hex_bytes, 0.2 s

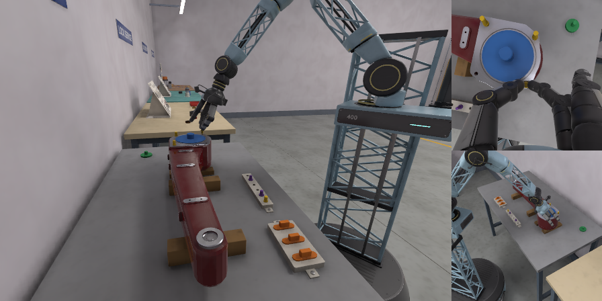R -103 250 1030, -38 91 -17, -36 2 93, 5, tips 0 -17 175, 30 101 174, 0 12 177, -30 95 176. Camera 441, 0 34 94, 100 -1 0

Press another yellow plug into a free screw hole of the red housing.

7F380181B800800800FFF800800800800800800800800800800800800
